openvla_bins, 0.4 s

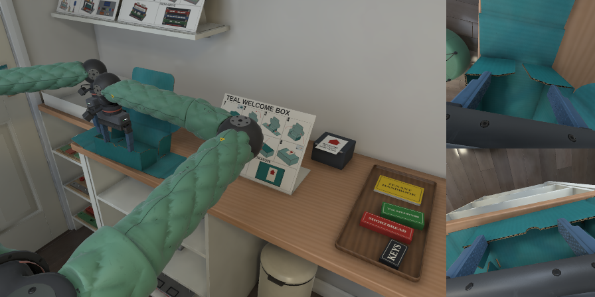R -367 -19 1153, 0 86 51, -84 -28 46, 110. L -439 -93 1271, 10 87 48, 56 -45 70, 88. Base. Camera 661, 1 -86 -51

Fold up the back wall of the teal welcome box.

128 128 128 128 128 128 254 128 129 128 129 127 129 205 128 128 128
